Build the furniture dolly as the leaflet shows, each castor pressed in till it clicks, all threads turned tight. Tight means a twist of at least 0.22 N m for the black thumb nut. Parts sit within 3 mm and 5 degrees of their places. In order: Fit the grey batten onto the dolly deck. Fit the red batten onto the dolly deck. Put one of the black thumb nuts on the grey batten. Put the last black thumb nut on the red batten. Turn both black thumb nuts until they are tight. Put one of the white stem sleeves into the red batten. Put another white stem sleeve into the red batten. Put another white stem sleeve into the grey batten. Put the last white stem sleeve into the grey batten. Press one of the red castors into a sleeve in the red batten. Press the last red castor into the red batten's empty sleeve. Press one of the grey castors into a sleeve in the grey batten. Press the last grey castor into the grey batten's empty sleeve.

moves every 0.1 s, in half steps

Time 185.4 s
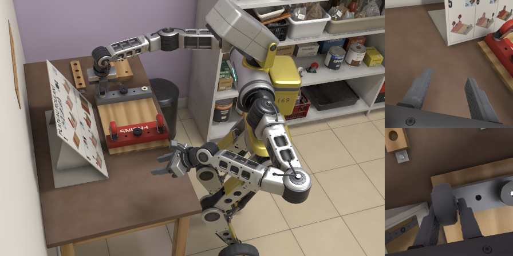C544 R433817627493598520595501530026e500762651 L495799511425561523530500596050e601761466

hold
hold
R500492500500500500524
hold
R502498499
hold
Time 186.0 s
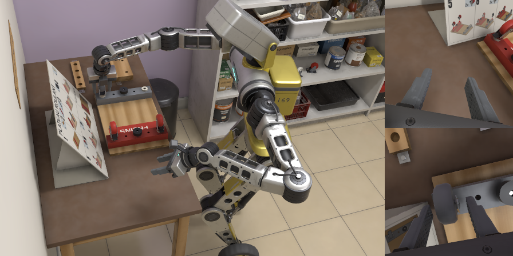C544 R433816627493598520595501530050e500761652 L495798511425561523530500596050e601761466

R500488500
R500460500
R500438504499494498500
R501430515498482496500
R499442527498472496500
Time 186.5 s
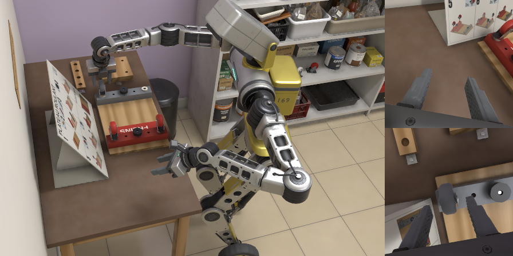C544 R433804628493598519593500536050e500756653 L495798511425561523530500596050e601761466

R498466534497466495500
R499488536497464495500
R498496534497464495500
R498502534497462495500
R499506536497462495500
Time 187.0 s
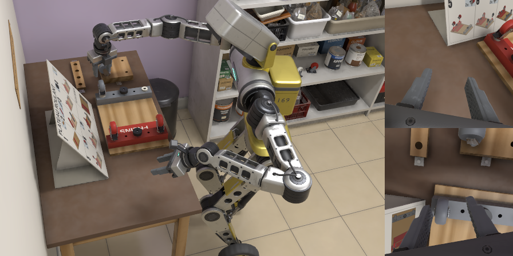C544 R433800637492599514576497564050e501754663 L495798511425561523530500596050e601761466

R501510535498464496500
R501510535498464496500
R500512533497462495500
R498512534497462495500
R499512536497464495500
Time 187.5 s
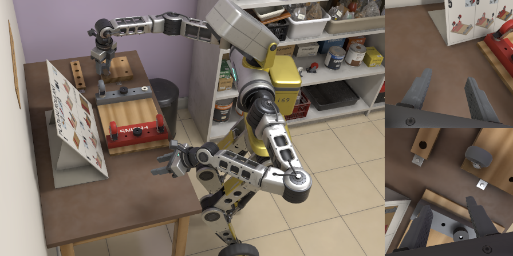C544 R433802647492599510549496587050e503756671 L495798511425561523530500596050e601761466

R501512535497464495500
R501512535497464495500
R499512536497464495500
R499510536498464496500
R500510533498462496500
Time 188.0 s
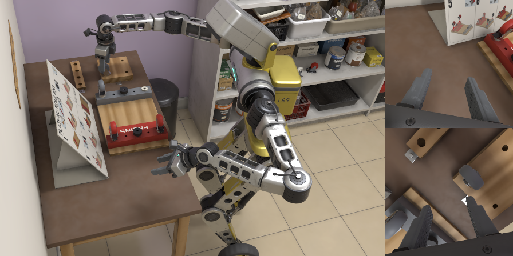C544 R433806656495600505517496598050e505757676 L495798511425561523530500596050e601761466

R501512535497462495500
R500512538497464495500
R501512535497464495500
R500512533497462495500
R501510530498466496500
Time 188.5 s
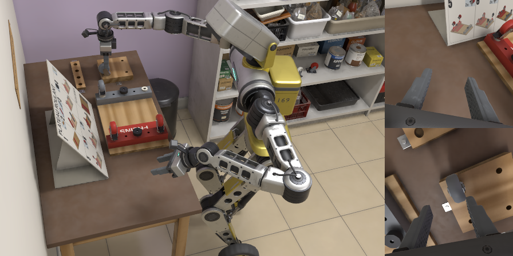C544 R433808665498600501486498599050e505758677 L495798511425561523530500596050e601761466

R500508524498474496500
R501504517499482498500
R501502506
hold
hold
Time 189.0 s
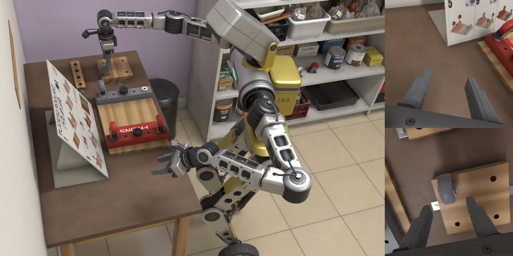C544 R433810670500600500469500595050e505758677 L495798511425561523530500596050e601761466

R500516500
R500532500
R499542503
R500544500
R500538500
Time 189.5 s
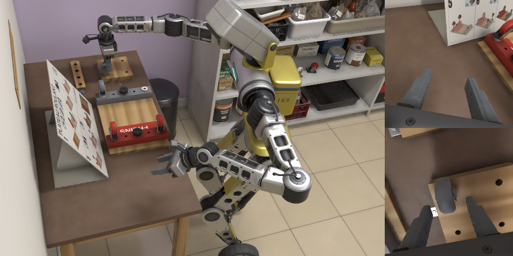C544 R433818670500600500469500595050e505762677 L495798511425561523530500596050e601761466

R500532500
R500524500
R500516500
R500508500
hold
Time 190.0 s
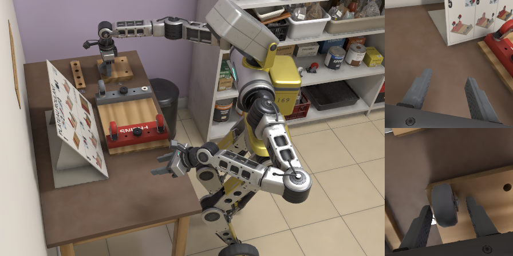C544 R433824670500600500469500595050e505765676 L495798511425561523530500596050e601761466

R500500500
R501500502500502500460
R500500500500500500460
R500500500500500500461
hold
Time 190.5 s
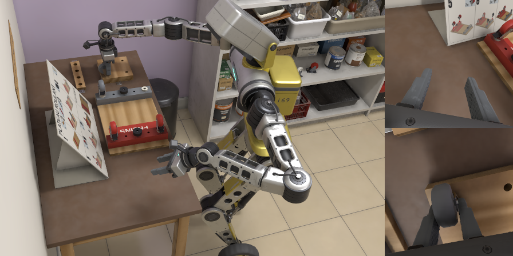C544 R434824670500600500469500595026e505765677 L495798511425561523530500596050e601761466

hold
hold
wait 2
R500474500
R502448499500502500500
R513444490500514500500
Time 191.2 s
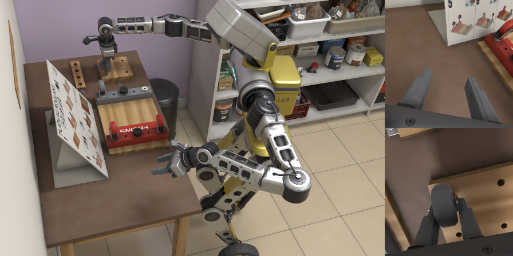C544 R434817670500600500471500596026e506762678 L495798511425561523530500596050e601761466

R526458481500526500500
R534474477500534500500
R535484477499536498500
R537490476499536498500
R537492476499538498500
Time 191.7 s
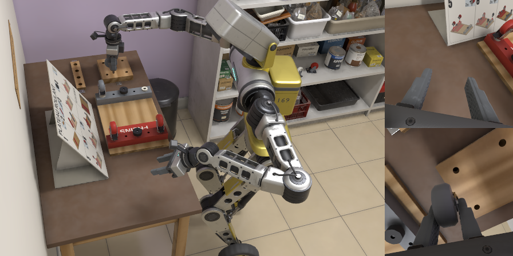C544 R443811663500600501502499600026e510761687 L495799511425561523530500596050e601761466

R535494477500538500500
R535496475500536500500
R536496474500536500500
R535496477499538498500
R535494477497538499500
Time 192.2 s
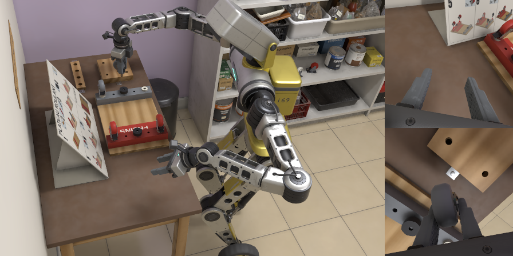C544 R452810657500600500533499594026e514761693 L495798511425561523530500596050e601761466

R535494477500536500500
R535494475500536500500
R535496475500538500500
R537496476500538500500
R537496476499536498500
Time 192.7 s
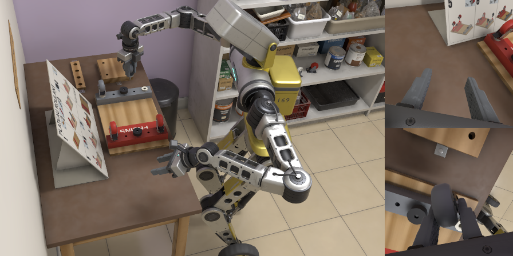C544 R462809650500600500566500575026e517762696 L495798511425561523530500596050e601761466

R535496477499536498500
R535494477500538500500
R535494475500538500500
R535494475500536500500
R535496477500536500500
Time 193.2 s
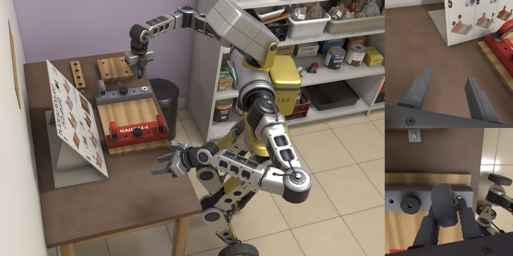C544 R472808643500600500587500549026e518763698 L495799511425561523530500596050e601761466

R534496477500536500500
R528496480499530498500
R522496485499522498500
R512498492500512500500
R504500498500504500500
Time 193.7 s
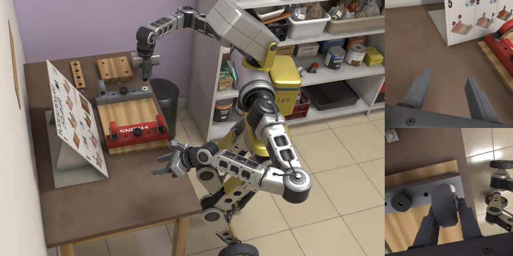C544 R478807640500600500595500530026e518763698 L495798511425561523530500596050e601761466

hold
R500500500
hold
R500508500e501496502
R500516500501502502500
R501518502
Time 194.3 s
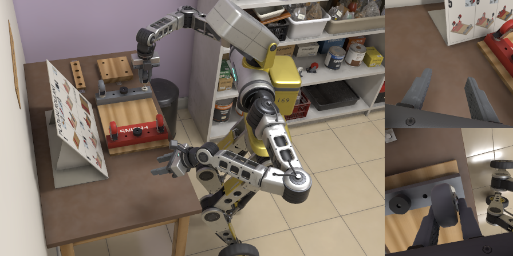C544 R478809640499600500596501529026e519763699 L495799511425561523530500596050e601761466

R500518500
R500520500
R500520500
R500522500
R500526500
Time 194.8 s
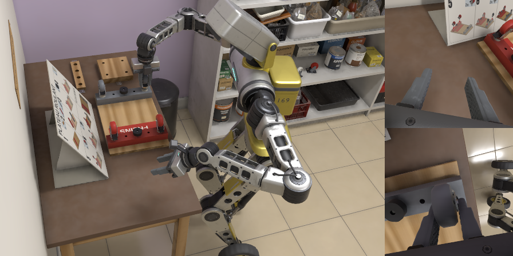C544 R478815640499600500596501529026e519765699 L495798511425561523530500596050e601761466

R500530500
R500530500
R500536500
R500546500
R500546500
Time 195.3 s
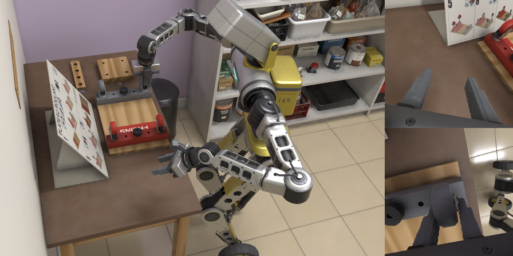C544 R478817640498600500596501529026e519766699 L496798511424561524530500596050e601761466

R501546502
hold
hold
R501532502
R501518502
R500504500
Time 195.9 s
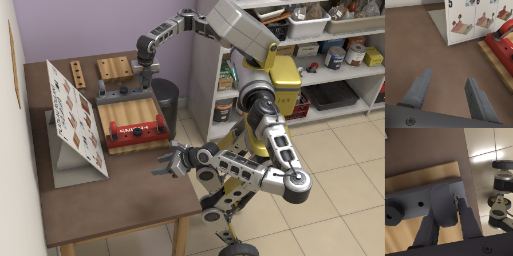C544 R478817640499600500596500529026e519766699 L495799511425561523530500596050e601761466

R500494500
R500492500
hold
hold
R500492500500500500524
hold
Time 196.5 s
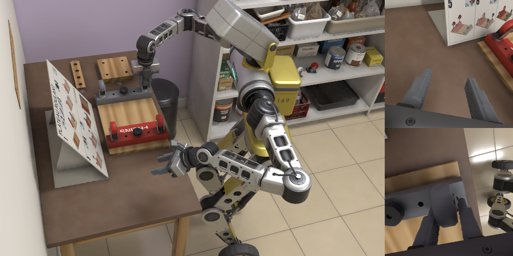C544 R477817640499600500596501529038e519766699 L495798511425561523530500596050e601761466

hold
hold
R500490500
R502464499
R503446505502494504500
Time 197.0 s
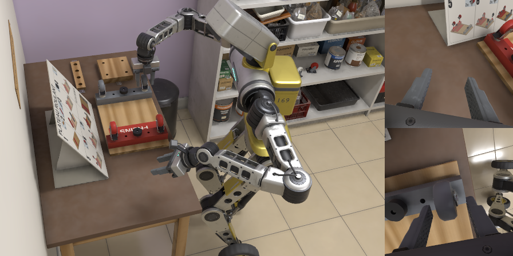C544 R478812640499600500596501529050e519765699 L495798511425561523530500596050e601761466

R504446518504482509500
R504454527509474514500
R506466531510472517500
R507472530509472518500
R506474531509470518500
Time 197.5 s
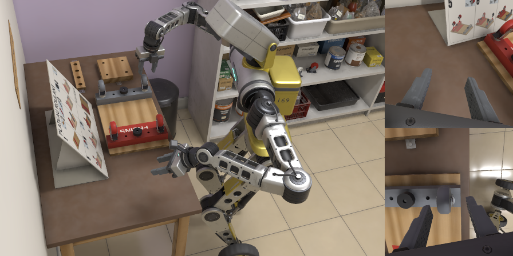C544 R479802645488599505588509547050e524760704 L495799511425561523530500596050e601761466

R506476531510470517500
R506478531510470517500
R506478531508472516500
R506478531508472516500
R505478529509470518500
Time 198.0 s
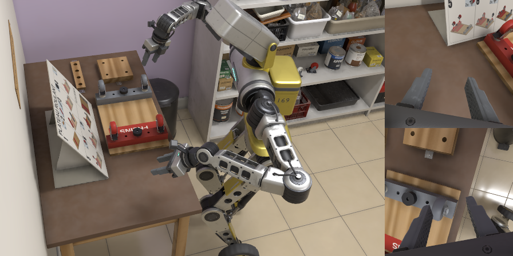C544 R481794654468595507567517572050e533758712 L495798511425561523530500596050e601761466

R507478528509470518500
R507478528509470518500
R507480528510472517500
R507478528510472517500
R506478526509470518500
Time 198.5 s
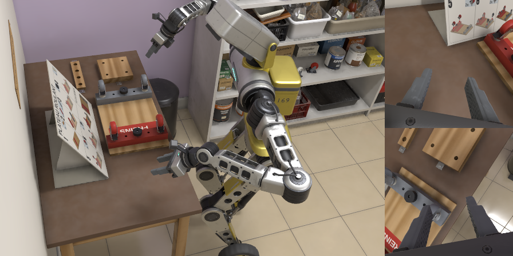C544 R482788662451587504541519589050e547756719 L495798511425561523530500596050e601761466

R507478528508470516500
R507478528508472516500
R507480523508474516500
R506484517506478513500
R503490512503486507500
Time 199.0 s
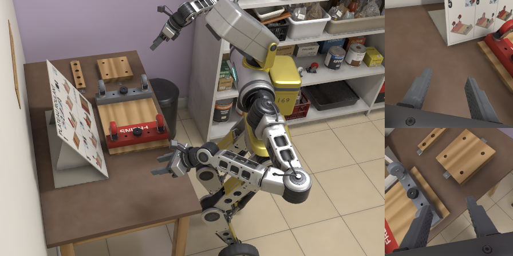C544 R484783668439579496515517597050e565755723 L495798511425561523530500596050e601761466

R500496504502494504500
hold
R500500500
hold
hold
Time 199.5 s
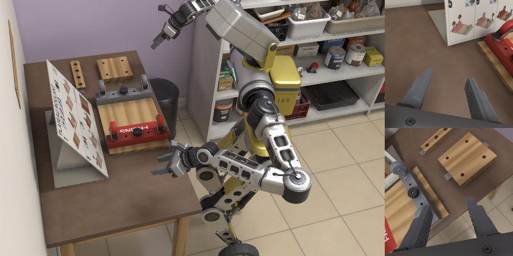C544 R484782669438578495512516598050e566755723 L495798511425561523530500596050e601761466

hold
hold
hold
hold
hold
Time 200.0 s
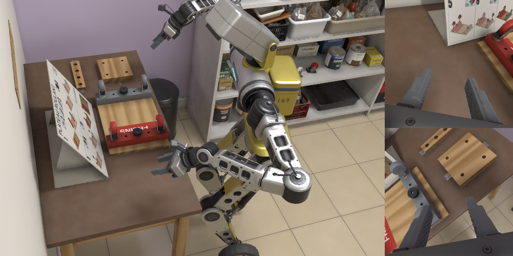C544 R484782669438578495512516598050e566755723 L495798511425561523530500596050e601761466

done
